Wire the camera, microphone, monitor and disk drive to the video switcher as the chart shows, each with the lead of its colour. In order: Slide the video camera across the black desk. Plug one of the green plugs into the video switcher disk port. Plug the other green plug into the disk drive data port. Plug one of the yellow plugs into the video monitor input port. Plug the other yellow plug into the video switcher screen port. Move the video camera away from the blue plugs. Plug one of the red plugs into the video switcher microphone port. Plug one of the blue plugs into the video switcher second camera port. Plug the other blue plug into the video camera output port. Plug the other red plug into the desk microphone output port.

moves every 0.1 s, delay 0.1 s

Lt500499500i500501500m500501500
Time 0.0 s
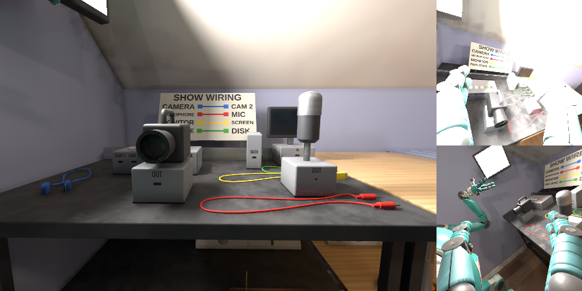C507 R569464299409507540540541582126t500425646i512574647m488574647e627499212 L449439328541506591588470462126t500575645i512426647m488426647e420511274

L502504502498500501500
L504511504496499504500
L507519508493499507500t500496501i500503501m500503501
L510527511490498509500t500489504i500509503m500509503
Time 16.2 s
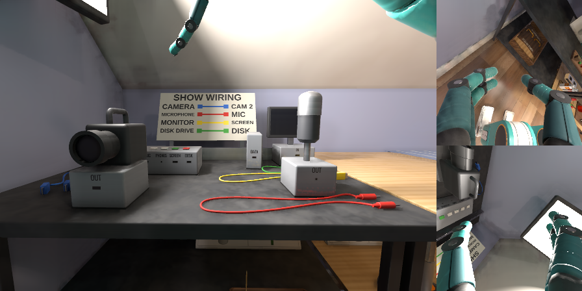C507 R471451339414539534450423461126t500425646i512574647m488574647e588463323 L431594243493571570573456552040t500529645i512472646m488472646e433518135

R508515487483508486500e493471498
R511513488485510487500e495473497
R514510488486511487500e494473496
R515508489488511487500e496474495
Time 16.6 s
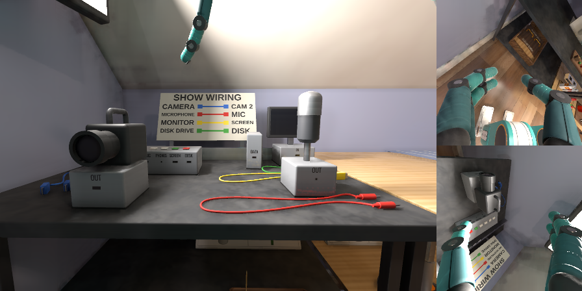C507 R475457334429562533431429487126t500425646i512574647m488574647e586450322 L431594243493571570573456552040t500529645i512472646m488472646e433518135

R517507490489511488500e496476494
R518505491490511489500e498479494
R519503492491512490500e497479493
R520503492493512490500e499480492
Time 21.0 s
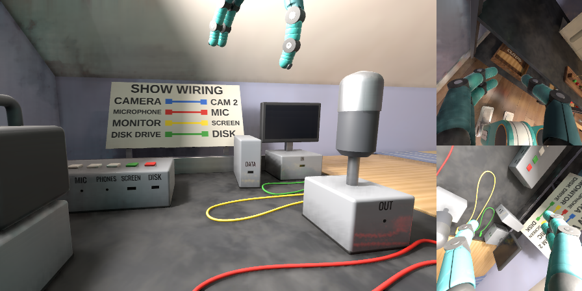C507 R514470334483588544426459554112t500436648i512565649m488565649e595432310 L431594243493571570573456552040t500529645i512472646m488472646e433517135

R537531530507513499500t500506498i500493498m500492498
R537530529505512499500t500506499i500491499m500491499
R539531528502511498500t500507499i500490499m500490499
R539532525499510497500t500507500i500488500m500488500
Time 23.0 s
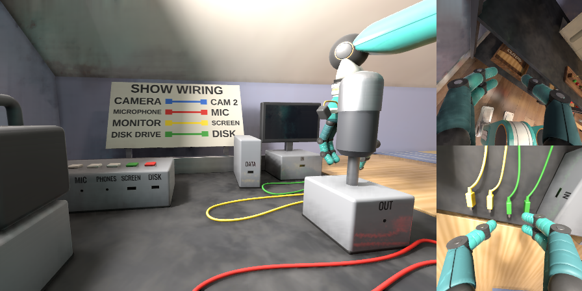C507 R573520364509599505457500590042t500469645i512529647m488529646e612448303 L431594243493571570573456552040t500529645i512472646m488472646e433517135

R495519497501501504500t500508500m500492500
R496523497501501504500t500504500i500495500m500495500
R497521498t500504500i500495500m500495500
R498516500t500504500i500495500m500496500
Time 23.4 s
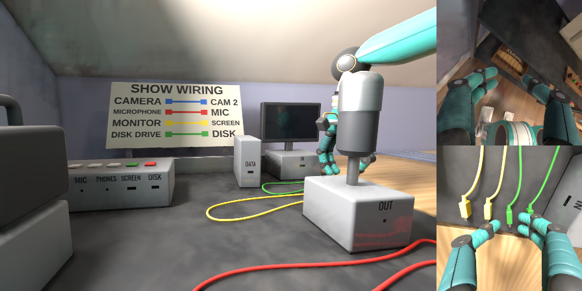C507 R571528363505600505458497591028t500477645i512523647m488522646e612450303 L431594243493571570573456552040t500529645i512472646m488472646e433517135

R499511500t500508498i500495499m500494499
Rt500502500i500498500m500498500
Rt500508497i500493498m500493498
Rt500498501i500501500m500501500
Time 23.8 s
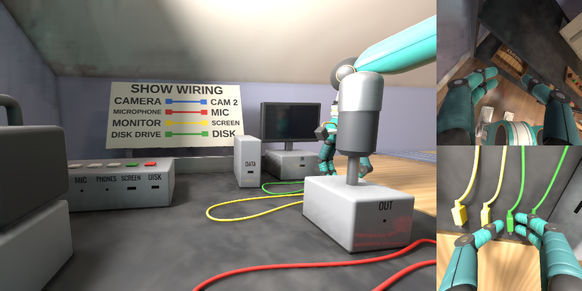C507 R571532363505600505458497591018t500482644i512518646m488517646e612451304 L431594243493571570573456552040t500529645i512472646m488472646e433517135

Rt500502501i500496500m500497500
Rt500501502m500498501
Rt500503501i500497501
Rt500504500i500496500m500496500
Rt500502500i500499500m500499500
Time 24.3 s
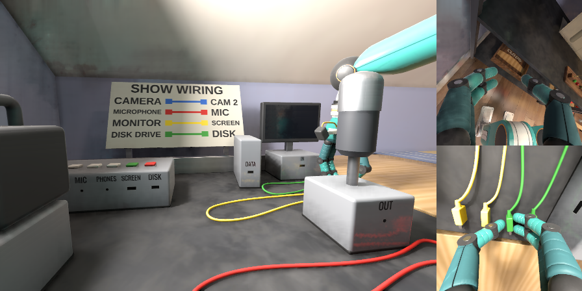C507 R571531363505600506458497591012t500485645i512514646m488514646e612451304 L431594243493571570573456552040t500529645i512472646m488472646e433517135

Rt500508497i500494498m500494498
Rt500519491i500486494m500486494
Rt500528483i500478489m500478489
R498500500t500526484
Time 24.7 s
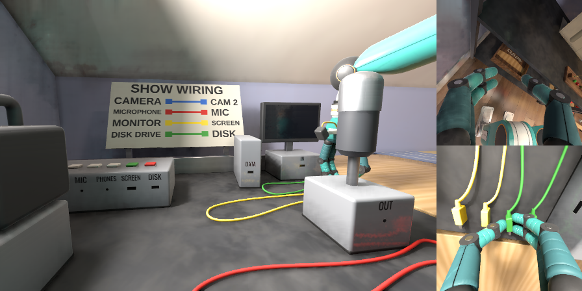C507 R571531363505600506458497591006t500488645i512512646m488512646e612451304 L431594243493571570573456552040t500529645i512472646m488472646e433517135

R494500499t500525485i500479490m500479490
R489499497
R486499496t500525485i500478489m500478489
R484500495
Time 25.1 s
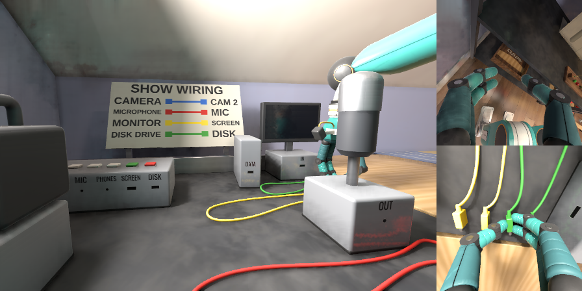C507 R569531362505600506458497591005t500490644i512511646m488511646e611451305 L431594243493571570573456552040t500529645i512472646m488472646e433517135

R483500495
R485500496
R488500496
R492500497t500513494i500488496m500488496
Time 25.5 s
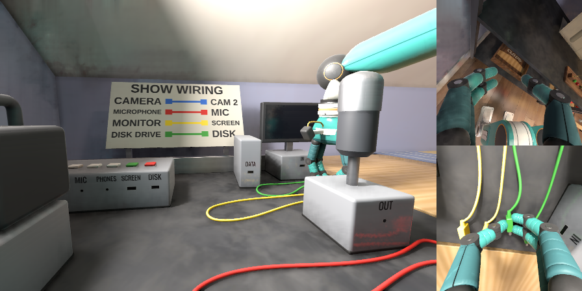C507 R562531361505600506458497591004t500490644i512511646m488511646e609451307 L431594243493571570573456552040t500529645i512472646m488472646e433517135

R496501499t500499500i500499500m500499500
R499494500t500499500i500501500m500501500e498494500
R501481501500500499500t500498500i500503500m500503500e500493498
R501474501499500498500t500501499i500500499m500500499e500493498
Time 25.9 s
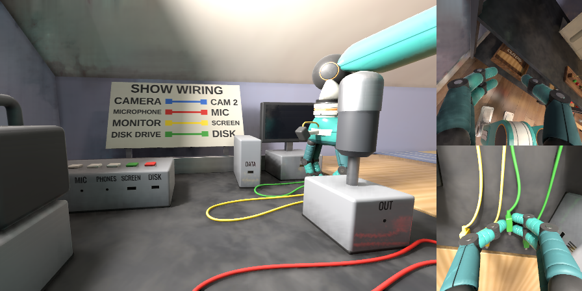C507 R560531360505600506458497591008t500487645i512512646m488512646e608451307 L431594243493571570573456552040t500529645i512472646m488472646e433517135

R502479500498501497500t500500499i500501499m500501499
R501486501499501497500t500489500i500510500m500510500
Rt500484501i500513501m500514501
R500498500i500511501m500511501
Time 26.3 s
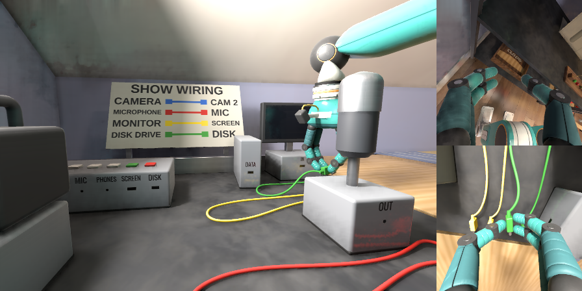C507 R560522360509600504459500591013t500485644i512515646m488515646e608449307 L431594243493571570573456552040t500529645i512472646m488472646e433518135

Rt500494501
Ri500502500
hold
hold
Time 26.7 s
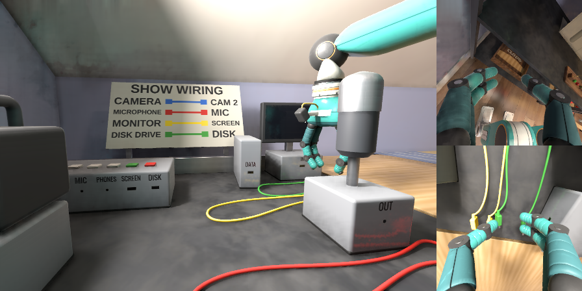C507 R560521360509599504459500591036t500472645i512526647m488526646e608448307 L431594243493571570573456552040t500529645i512472646m488472646e433518135

R509502496499499501500t500499500i500502500m500502500
R517504492t500497500i500503500m500503500
R519504491499500502500
R515503492
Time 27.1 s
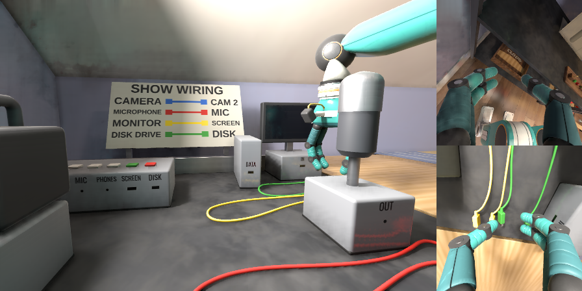C507 R564522358508600504458500591038t500472646i512527647m488527647e610448305 L431594243493571570573456552040t500529645i512472646m488472646e433518135

R508502495
hold
hold
R499503499501504503500t500504500i500496500m500496500
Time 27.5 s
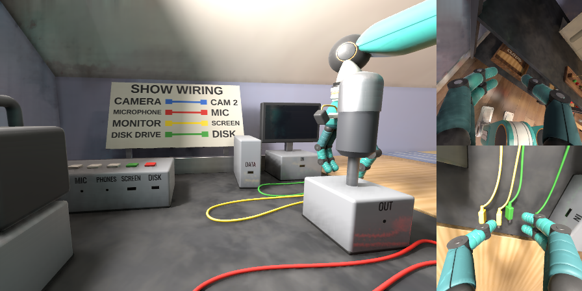C507 R568523356507600503458500591042t500470646i512529647m488529647e613448301 L431594243493571570573456552040t500529645i512472646m488472646e433518135

R497507497501508506500t500509500i500491500m500491500
R497512496502509507500t500512500i500488500m500488500
R497515496502508506500t500512500i500488500m500488500
R498513498t500509500
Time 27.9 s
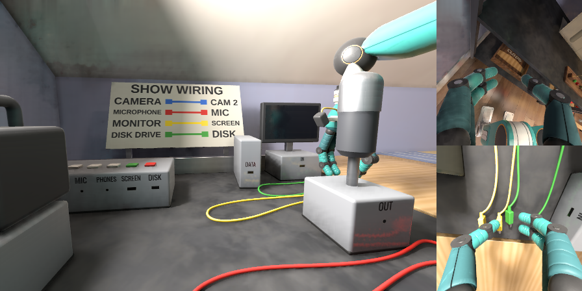C507 R567526355501600504467496594027t500477646i512522647m488522647e615449300 L431594243493571570573456552040t500529645i512472646m488472646e433518135

R499510499t500507498i500494498m500495498
R500511502499500500500t500516493i500487495m500487495
R500509504498500500500t500518492i500485494m500485494
R499502503498500500500t500509497i500492498m500492498
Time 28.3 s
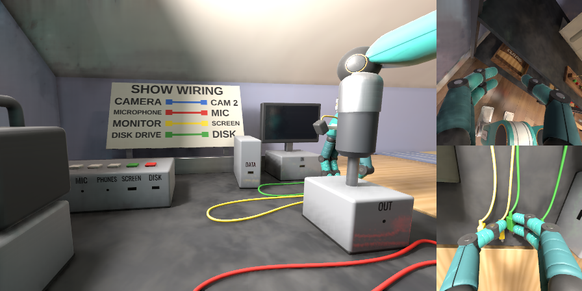C507 R566530355498600505471495595005t500490643i512512645m488512645e615449300 L431594243493571570573456552040t500529645i512472646m488472646e433518135

R499503502498500499500t500501501i500498500m500498500
R499505503t500496503i500501501m500501501
R500506503t500490505i500506502m500505502
R500506502498500500500t500486505i500509502m500507502
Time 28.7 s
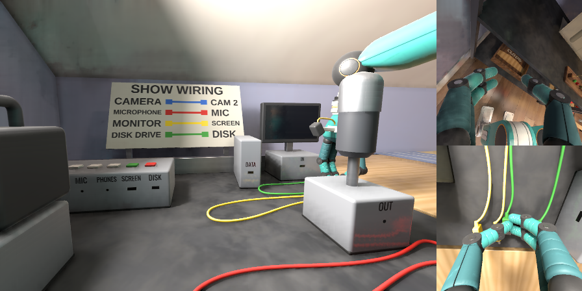C507 R566531356499600502471497596000t500497641i512507644m488508644e613450302 L431594243493571570573456552040t500529645i512472646m488472646e433518135

R500507501497500499500t500495505i500500502m500500502
R500508501i500498501
hold
Rt500498504i500495500m500495500
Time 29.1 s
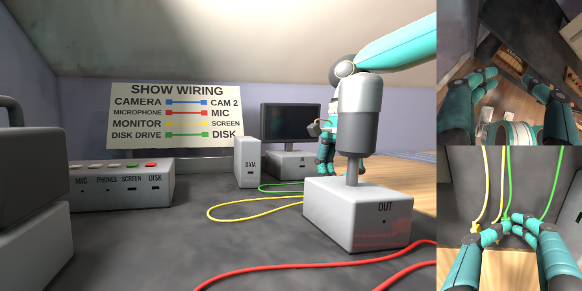C507 R565531357500600500471500596000t500496642i512511647m488511647e612451304 L431594243493571570573456552040t500529645i512472646m488472646e433518136

R500508500t500499503i500495500m500495500
R500504500i500495500
R500499501t500500501i500496498m500496498
R500490501t500502499i500495497m500494497
